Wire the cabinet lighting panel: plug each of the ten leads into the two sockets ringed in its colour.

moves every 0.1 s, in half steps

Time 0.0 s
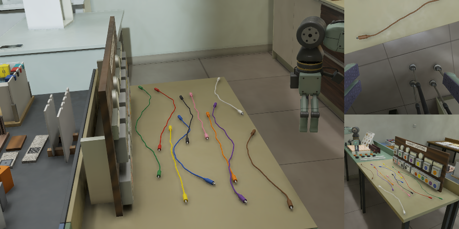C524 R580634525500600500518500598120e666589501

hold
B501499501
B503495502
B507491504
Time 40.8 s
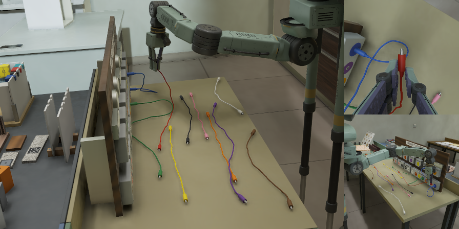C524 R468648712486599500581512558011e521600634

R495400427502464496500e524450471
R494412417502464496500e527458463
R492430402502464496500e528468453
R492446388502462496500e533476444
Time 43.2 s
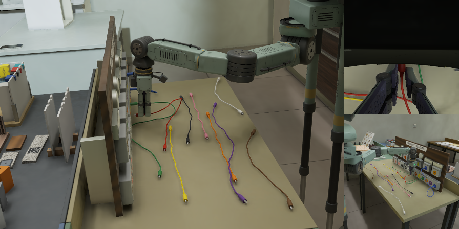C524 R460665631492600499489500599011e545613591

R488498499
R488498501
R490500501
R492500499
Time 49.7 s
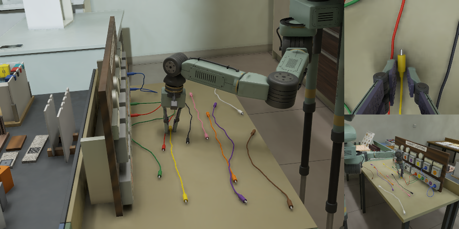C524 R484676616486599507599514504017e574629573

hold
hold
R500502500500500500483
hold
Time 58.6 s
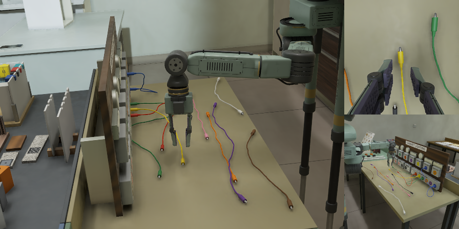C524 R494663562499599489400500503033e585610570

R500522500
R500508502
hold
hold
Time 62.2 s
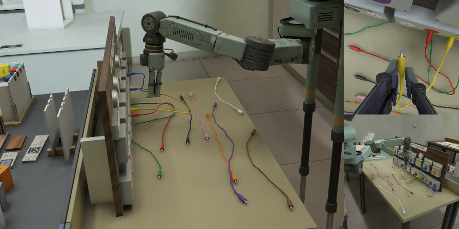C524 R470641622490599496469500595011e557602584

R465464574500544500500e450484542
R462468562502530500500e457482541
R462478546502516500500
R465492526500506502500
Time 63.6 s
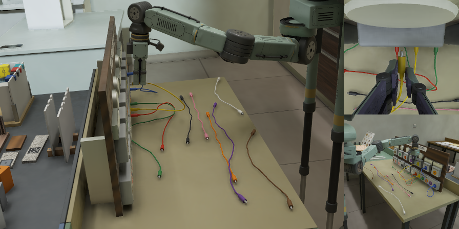C524 R458635634489599499489500599011e543599597

R490500499
R492500499
R492500499
R492500499
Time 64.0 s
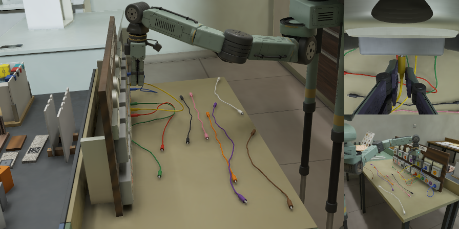C524 R456635634489599499489500599011e541599598

R490500499
R488500499500500502500
R486500498
R484502500
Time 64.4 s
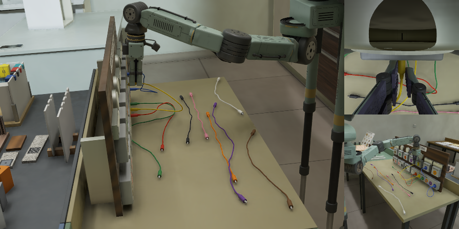C524 R455635634490599499489500599011e540599599

R484502500500500504500
hold
hold
hold
R494500499
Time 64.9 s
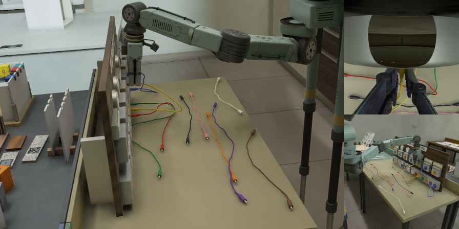C524 R454635634489599498489500599011e540599600

R496500500500500502500
R500500500500500500500
R502500500
hold
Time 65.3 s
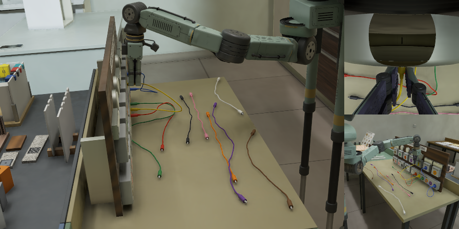C524 R454635634489599498489500599011e540599600

hold
R502500500500500500511
hold
hold
hold
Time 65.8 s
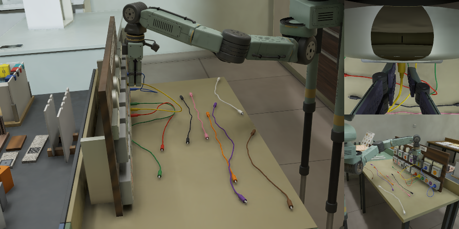C524 R454635634489599498489500599022e540599599

hold
hold
R504492502
R508476503e504484502
R524460505500506500500e510474497
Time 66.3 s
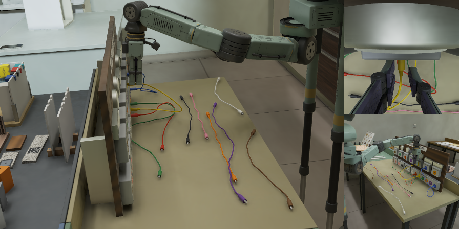C524 R455633634489599498489500599022e540598599

R545450512500514500500e524474485
R565458528500528500500e533482474
R579478544500546500500e532496470
R579502560500556498500e524512473
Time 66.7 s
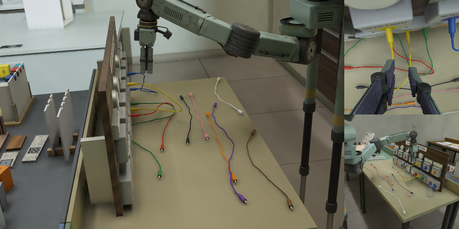C524 R466625639488599500505501600022e547594594

R575522576500560498500e510522481
R562538584502560498500e497528492
R553548589502562498500
R547554590502560498500
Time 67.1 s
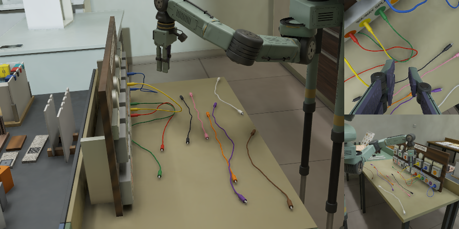C524 R482632658490599505553501585022e547600592

R541558592502560500500
R537562589502560500500e465538526
R534562585500558498500e467534526
R531566578500558498500
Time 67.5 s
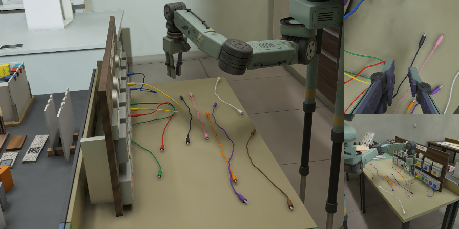C524 R491645677494599509585500552022e540608597

R526568568502552500500
R518566549502538500513
R512562530502522500500
R508552517502510500500e495522505
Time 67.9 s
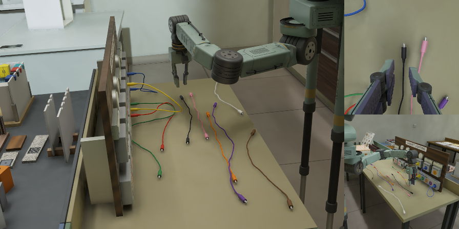C524 R495660689497599512597500525026e535618602

R503538506
R500522502500500500500
R500508500
hold
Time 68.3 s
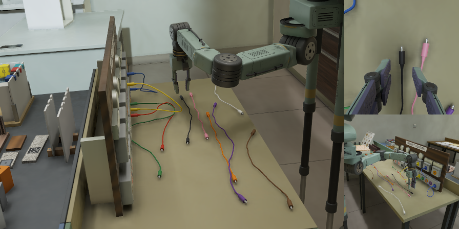C524 R496665690497599512597500523035e534620602

hold
hold
R500516500500500500482
R500534500500498500500
R500540502
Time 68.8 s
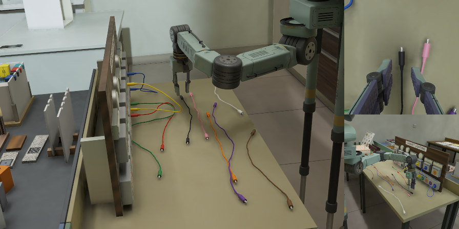C524 R496669690497599512597500524027e535622601

R498536502
R500530500
R500520500
R500510500
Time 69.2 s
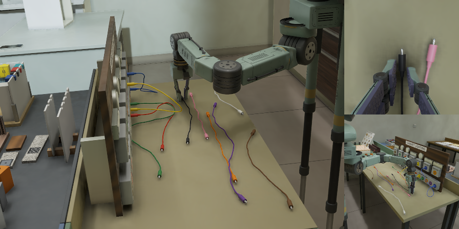C524 R495676690497599512597500524017e535626601

hold
R500502500500500500483
hold
hold
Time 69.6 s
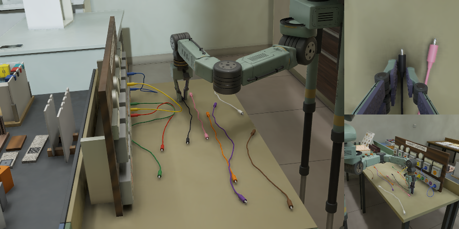C524 R495676690497599512597500524012e535626601

hold
hold
hold
hold
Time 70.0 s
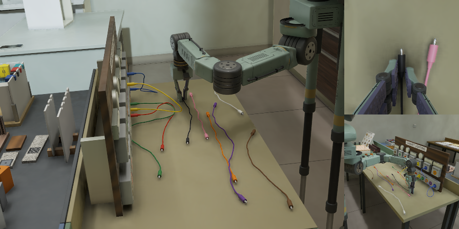C524 R495676690497599512597500524011e535626601

hold
hold
hold
R504484497
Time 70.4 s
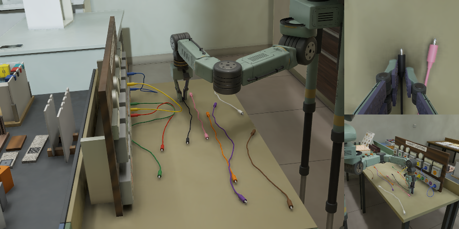C524 R495676690497599512597500524011e535626601

R510468487e506480487
R522456466500496500500e524472469
R535456446500490500500
R546462419500480500500
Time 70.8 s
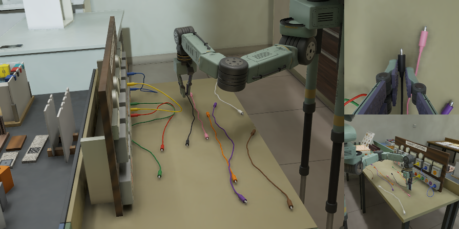C524 R500668683496599512596501528011e540622595

R551470401500470498500
R546478387500464498500e600498422
R541486380498462498500e610496427
R533492379498462498500e613504435
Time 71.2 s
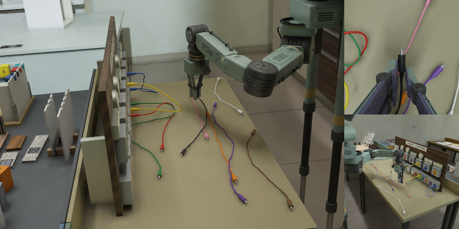C524 R510662660493599511586500551011e562621578

R525494376500460498500e613506448
R515496377500462498500e608504459
R510496374498462498500
R502496373498460500500
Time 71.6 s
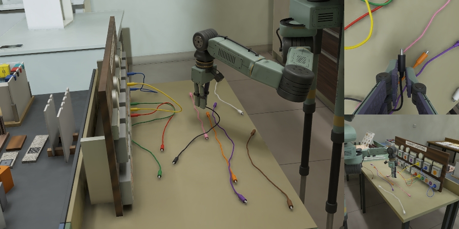C524 R515661632491599509568499574011e586623569

R493498374498462500500
R483500379498462500500e553496493
R471500377498462500500e535490496
R458500382498462500500e508494499
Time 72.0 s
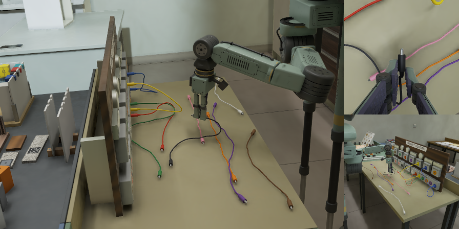C524 R511661605489599506544499590011e598623567

R446500384498460500500e488490501
R432498395498460502500e465486504
R419498403498462502500e447484507
R410500412498462502500e430484511
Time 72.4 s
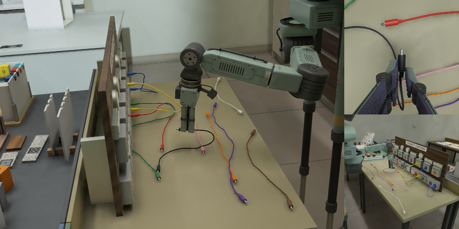C524 R498661582489599503515499599011e592621568

R403502419496462501500e419484518
R404506432496470501500e416484524
R410508445498478502500
R422510460498486502500
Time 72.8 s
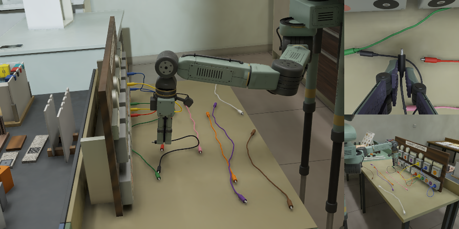C524 R478662566489599500492499600011e573618573

R435512472
R454514484
R471514492
R486508498
